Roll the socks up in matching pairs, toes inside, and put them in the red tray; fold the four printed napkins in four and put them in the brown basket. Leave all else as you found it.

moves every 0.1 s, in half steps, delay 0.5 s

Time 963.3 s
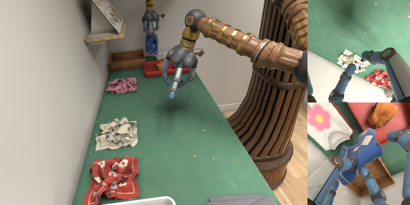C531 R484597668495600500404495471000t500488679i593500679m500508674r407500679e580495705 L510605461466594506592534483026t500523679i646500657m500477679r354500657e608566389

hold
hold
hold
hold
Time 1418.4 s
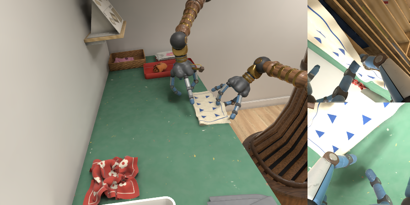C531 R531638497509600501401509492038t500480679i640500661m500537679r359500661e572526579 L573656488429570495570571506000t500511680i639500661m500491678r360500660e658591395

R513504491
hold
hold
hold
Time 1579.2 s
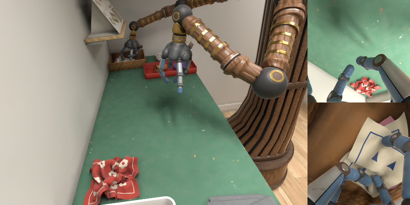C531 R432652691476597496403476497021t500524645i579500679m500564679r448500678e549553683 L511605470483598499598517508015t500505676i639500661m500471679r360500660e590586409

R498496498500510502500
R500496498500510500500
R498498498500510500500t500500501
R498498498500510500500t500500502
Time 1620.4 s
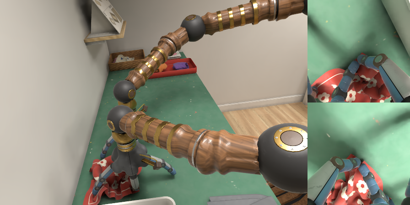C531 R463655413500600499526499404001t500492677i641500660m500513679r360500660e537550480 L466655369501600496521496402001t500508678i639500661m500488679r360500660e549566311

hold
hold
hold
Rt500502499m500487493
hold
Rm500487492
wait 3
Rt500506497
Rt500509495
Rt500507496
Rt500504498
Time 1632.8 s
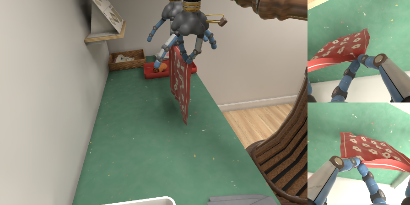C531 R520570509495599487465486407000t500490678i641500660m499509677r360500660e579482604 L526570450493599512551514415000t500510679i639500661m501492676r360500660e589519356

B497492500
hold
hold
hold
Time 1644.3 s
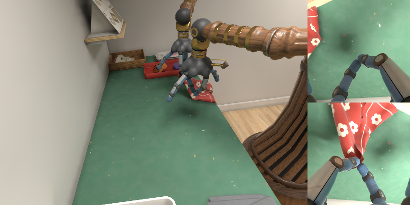C531 R528616518495599487465486407000t500490679i641500660m499509676r360500660e579508612 L533616458493599512552514416000t500513679i639500661m501494676r360500660e607541370

Lt500509499m500494500
Lt500509499m500494500
Lt500512500m500494500
Lt500514501m500494500
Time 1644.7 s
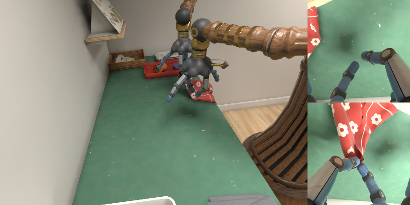C531 R528616518495599487465486407000t500490679i641500660m499509676r360500660e579508612 L533616458493599512552514416019t500524679i639500661m500486676r360500660e607541370

Lt500515501m500494500
R502496500 Lt500513501m500494500
R504480500e498488500 L504494494501492492500m500494500
R504460500e496476500 L503488488505484486500m500493500
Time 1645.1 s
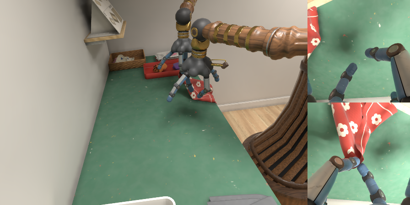C531 R528616518495599487465486407000t500490679i641500660m499509676r360500660e579508612 L533616458493599512552514416038t500537678i639500661m500480676r360500660e607541370

R504452500e498474504 L503486488507480484500m500492501
R504452500e498478502 L505488486507480482500m500491501
R504452500e498474502 L505488486509480481500m500490502
R504452500 L503488486507480482500m500490502
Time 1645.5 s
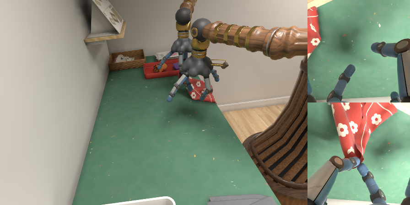C531 R528614518495599487465486407000t500490679i641500660m499509676r360500660e579506612 L533615457495599512554513417062t500554679i639500661m500473676r360500660e607541370

R506452500 L503488486507480482500m500490502
R504452502 L505488486507480482500m500490501
R506454502 L505488486507480484500m500491500e496498502
R506452500 L505488488509480483500m500492500
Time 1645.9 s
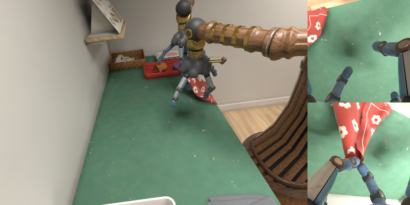C531 R528604518495599487465486407000t500490679i641500660m499509676r360500660e580500614 L534613454506598518568509427073t500555679i639500661m500463677r360500660e607542371

R506450500e500474502 L505490488515480485500
R506450500e498472500 L507494492521480489500
R506450500e500472500 L507496492525478490500e514514497
R506450500e500476500 L507496492527478490500m500499500e534536496
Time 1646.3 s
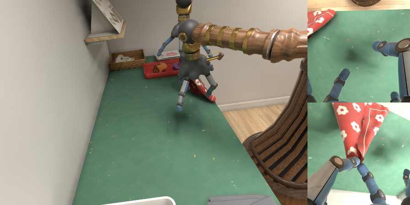C531 R529594518495599487465486407000t500490679i641500660m499509676r360500660e580494616 L535610452516595525579503439085t500555679i639500661m500451679r360500660e607542371

R506450502e502478502 L508498494527478490500
R508450501e502474500 L508498494525478490500
R506448502 L508494494525478490500
R506448502 L508496494525478490500
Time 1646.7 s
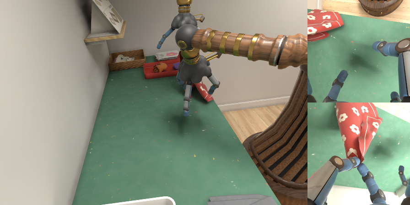C531 R530583518495599487465486407000t500490679i641500660m499509676r360500660e581487617 L536609450521589542588502453089t500555679i639500661m500446679r360500660e613546368

R506450502 L508496494525478490500
R506450500 L510498495525478490500
R506452500e500478496 L508500501526482494500
R504454502e502474498 L506500506524486498500
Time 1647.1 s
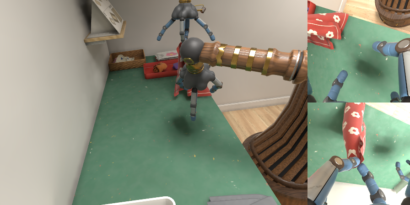C531 R531572518495599487465486407000t500490679i641500660m499509676r360500660e582481618 L537608449518577562595503469090t500555679i639500661m500445679r360500660e622556367

R502454502e502478498 L508500507522488501500
R502454502e502482498 L509502509522486501500
R502454502e499478492 L507500510522486499500
R502454500 L507500510524488498500
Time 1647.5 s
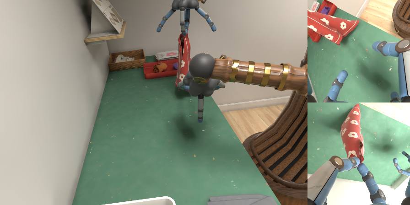C531 R532561518495599487465486407000t500490679i641500660m499509676r360500660e583475619 L538607449512562578599501485090t500555679i639500661m500445679r360500660e632565369

R502454500 L507502510524488500500
R502454500 L509502509522486501500
R502454502 L509502509522486499500e530530526
R502456502 L507502510522488499500
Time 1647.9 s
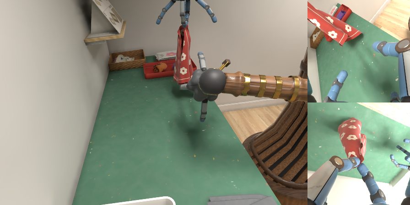C531 R532551518495599487465486407000t500490679i641500660m499509676r360500660e585469619 L539607451503548588600502495090t500555679i639500661m500445679r360500660e640573373

R502474500 L504500506514492499500
hold
hold
R502498502
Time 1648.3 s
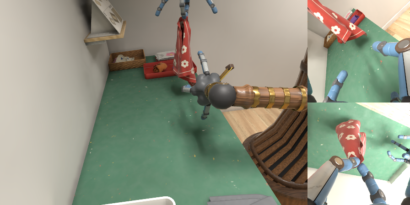C531 R532541518495599487465486407000t500490679i641500660m499509676r360500660e586465619 L540607453494532595600501506090t500555679i639500661m500445679r360500660e648581379

hold
hold
hold
hold
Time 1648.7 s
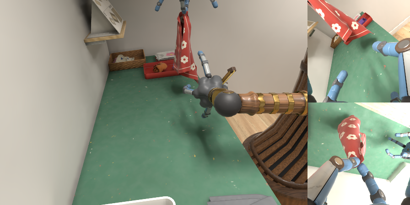C531 R532538518495599487465486407000t500490679i641500660m499509676r360500660e586464619 L540607454491526596600500509090t500555679i639500661m500445679r360500660e651583382

hold
hold
hold
hold
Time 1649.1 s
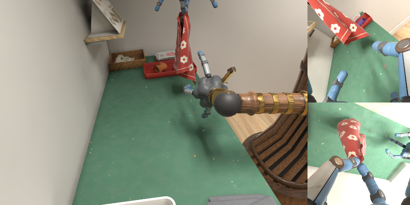C531 R532538518495599487465486407000t500490679i641500660m499509676r360500660e586464619 L540607454491526596600500509090t500555679i639500661m500445679r360500660e651583382

hold
hold
hold
hold
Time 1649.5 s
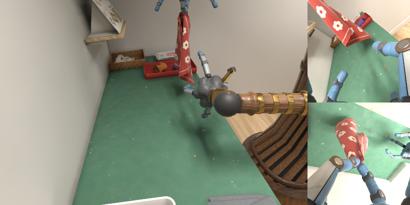C531 R532538518495599487465486407000t500490679i641500660m499509676r360500660e586464619 L540607454491526596600500509090t500555679i639500661m500445679r360500660e651583382

hold
hold
hold
hold
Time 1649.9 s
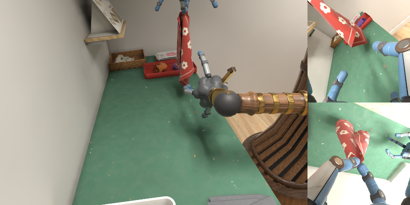C531 R532538518495599487465486407000t500490679i641500660m499509676r360500660e586464619 L540607454491526596600500509090t500555679i639500661m500445679r360500660e651583382

hold
hold
hold
hold
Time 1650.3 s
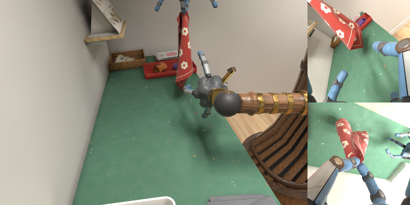C531 R532538518495599487465486407000t500490679i641500660m499509676r360500660e586464619 L540607454491526596600500509090t500555679i639500661m500445679r360500660e651583382

hold
hold
hold
hold
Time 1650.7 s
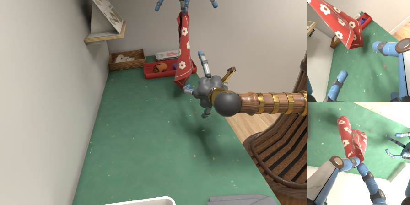C531 R532538518495599487465486407000t500490679i641500660m499509676r360500660e586464619 L540607454491526596600500509090t500555679i639500661m500445679r360500660e651583382

hold
hold
hold
hold
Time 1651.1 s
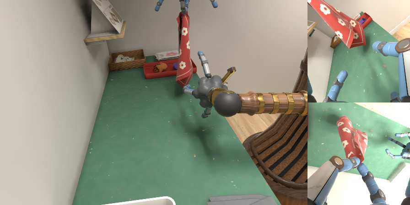C531 R532538518495599487465486407000t500490679i641500660m499509676r360500660e586464619 L540607454491526596600500509090t500555679i639500661m500445679r360500660e651583382

hold
hold
hold
hold
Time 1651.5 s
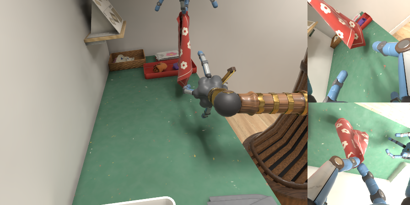C531 R532538518495599487465486407000t500490679i641500660m499509676r360500660e586464619 L540607454491526596600500509090t500555679i639500661m500445679r360500660e651583382

hold
hold
hold
hold
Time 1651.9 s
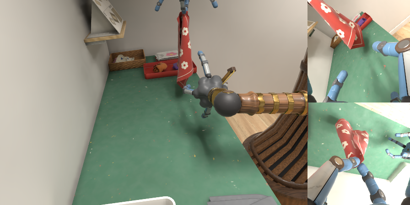C531 R532538518495599487465486407000t500490679i641500660m499509676r360500660e586464619 L540607454491526596600500509090t500555679i639500661m500445679r360500660e651583382

hold
hold
hold
hold
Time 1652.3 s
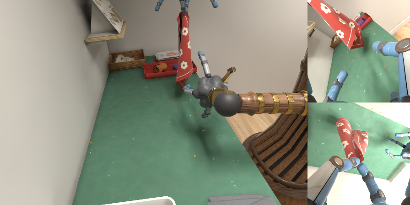C531 R532538518495599487465486407000t500490679i641500660m499509676r360500660e586464619 L540607454491526596600500509090t500555679i639500661m500445679r360500660e651583382

hold
hold
hold
hold
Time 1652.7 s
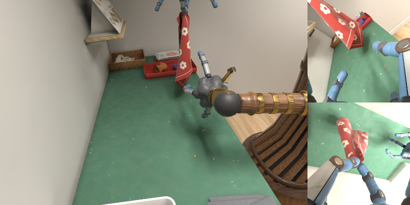C531 R532538518495599487465486407000t500490679i641500660m499509676r360500660e586464619 L540607454491526596600500509090t500555679i639500661m500445679r360500660e651583382

hold
hold
hold
hold
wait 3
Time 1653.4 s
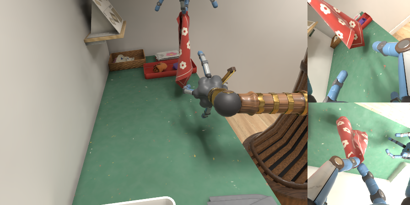C531 R532538518495599487465486407000t500490679i641500660m499509676r360500660e586464619 L540607454491526596600500509090t500555679i639500661m500445679r360500660e651583382

hold
hold
hold
hold
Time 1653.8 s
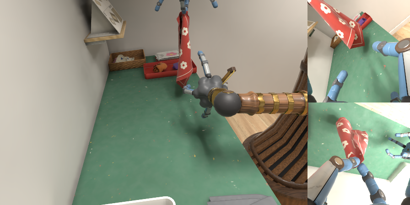C531 R532538518495599487465486407000t500490679i641500660m499509676r360500660e586464619 L540607454491526596600500509090t500555679i639500661m500445679r360500660e651583382

hold
R485500485e485500479 L499498484496502500500
R466502472e471506460 L496498470492506501500
R458502465e469508454 L494498462490506501500
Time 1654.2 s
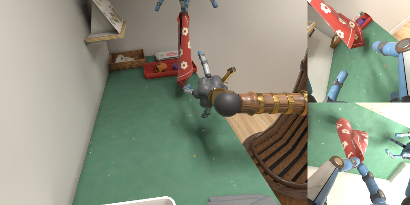C531 R532538518495599487465486407000t500490679i641500660m499509676r360500660e586464619 L540607454491526596600500509090t500555679i639500661m500445679r360500660e651583382

R460502464e471510456 L494498462490506501500
R462500466e471510454 L498496464490508501500
R464500468e473510454 L498496466490508501500
R462502468e475510453 L496496466490506499500
R460502468 L496496466490506499500
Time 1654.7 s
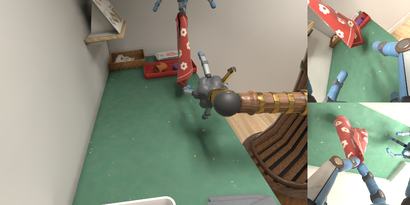C531 R527538514496599487465486407000t500490679i641500660m499509676r360500660e582464613 L539607450494530595600500506090t500555679i639500661m500445679r360500660e648580378

R460502468 L496498466488506501500
R462502468 L496498466488506501500
R462502468 L496496466490506501500
R462500470 L496496466490506501500
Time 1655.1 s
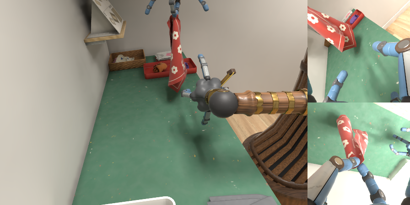C531 R517539507496599487465487407000t500490679i641500660m499509676r360500660e576466603 L538607441499536593600501501090t500555679i639500661m500445679r360500660e643574372

R462500470e483506447 L496496466490506499500
R462502470 L496496470490508499500
R464502474 L497496482
R469506480
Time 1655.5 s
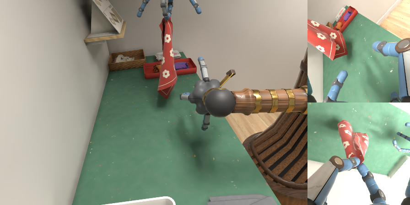C531 R508540499496599487465486407000t500490679i641500660m499509676r360500660e571468593 L536607433503544590600501497090t500555679i639500661m500445679r360500660e639569368

R471506484 L504498504
R471506484
R471506484
R471506484
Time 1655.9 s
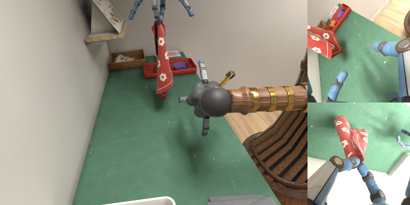C531 R499540492496599487465487407000t500490679i641500660m499509676r360500660e568470582 L535607426507550586600500491090t500555679i639500661m500445679r360500660e635564366

R469506484e493510448
R469506482
R469504482
R471506484
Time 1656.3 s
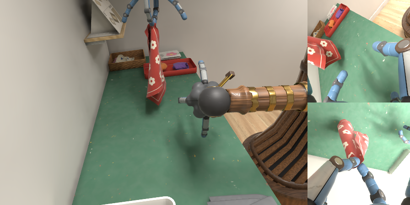C531 R491542488496599487465486407000t500490679i641500660m499509676r360500660e565473573 L535607425507550586600500491090t500555679i639500661m500445679r360500660e635564366

R471506484
R471506484
R469506482
R471506484
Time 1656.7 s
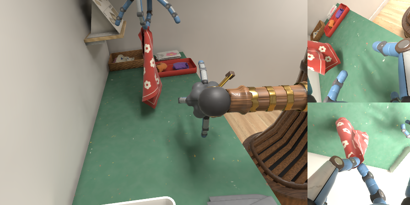C531 R484544483496599487465486407000t500490679i641500660m499509676r360500660e564475563 L535607425507550586600500491090t500555679i639500661m500445679r360500660e635564366

R485508491
R500512500
R504514506
R504512506
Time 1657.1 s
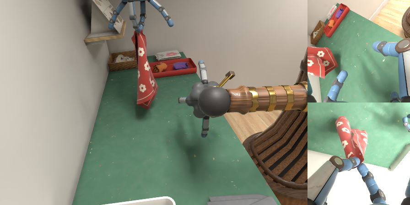C531 R476546479496599487465486407000t500490679i641500660m499509676r360500660e563479550 L535607425507550586600500491090t500555679i639500661m500445679r360500660e635564366

R504512504
R506514502
R516514503e500506504
R526514506e497500518
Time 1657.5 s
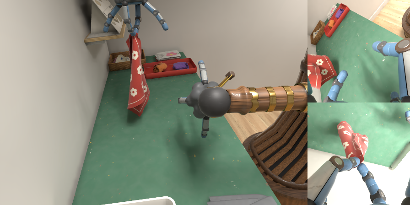C531 R473548477496599487465486407000t500490679i641500660m499509676r360500660e563481546 L535607425507550586600500491090t500555679i639500661m500445679r360500660e635564366

R531512508
R530514506
R530516506
R530516506
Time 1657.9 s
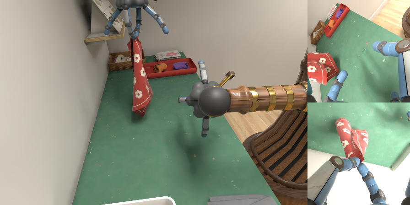C531 R473552477495599487465486407000t500490679i641500660m499509676r360500660e563482548 L535607425507550586600500491090t500555679i639500661m500445679r360500660e635564366

R530516504
R530516506
R530516506
R530516506
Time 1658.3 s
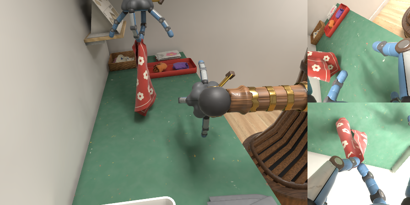C531 R479556478495599487465486407000t500490679i641500660m499509676r360500660e563482556 L535607426507550586600500491090t500555679i639500661m500445679r360500660e635564366

R534516506
R536516506e501506516
R538516506e501500514
R538514506
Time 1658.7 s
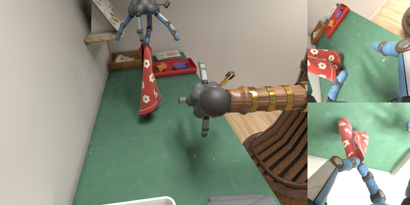C531 R485560478495599487465486407000t500490679i641500660m499509676r360500660e563483563 L535607425507550586600500491090t500555679i639500661m500445679r360500660e635564366

R539514508
R539516508
R539516508
R538516506
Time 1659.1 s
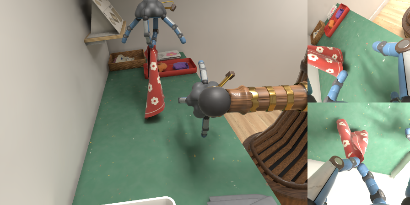C531 R492564479495599487465486407000t500490679i641500660m499509676r360500660e564483569 L535607425507550586600500491090t500555679i639500661m500445679r360500660e635564366

R538516506
R538516506e503508514
R538516506e503504512
R537514508e503504512
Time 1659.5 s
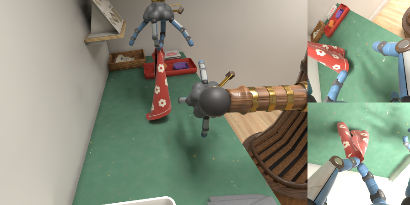C531 R500568480495599487465486407000t500490679i641500660m499509676r360500660e564484575 L535607425507550586600500491090t500555679i639500661m500445679r360500660e635564366

R537514508e503506512
R538512506
R538514506
R538514506
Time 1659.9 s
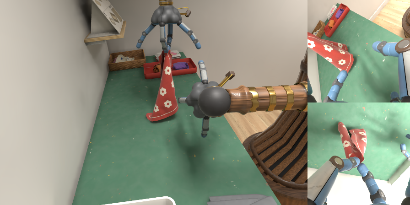C531 R508572480495599487465486407000t500490679i641500660m499509676r360500660e565485579 L535607425507550586600500491090t500555679i639500661m500445679r360500660e635564366

R538514506
R538514506
R539514508e503504510
R534512506
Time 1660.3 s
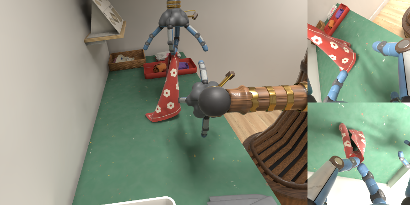C531 R516575481495599487465486407000t500490679i641500660m499509676r360500660e566485583 L535607425507550586600500491090t500555679i639500661m500445679r360500660e635564366

R522506505
hold
hold
hold
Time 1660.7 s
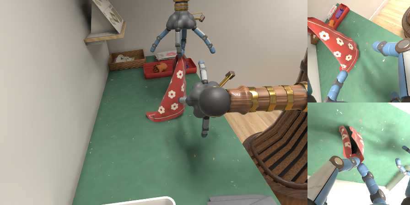C531 R524579482495599487465486407000t500490679i641500660m499509676r360500660e567486586 L535607425507550586600500491090t500555679i639500661m500445679r360500660e635564366

hold
hold
L502498504
R502500504
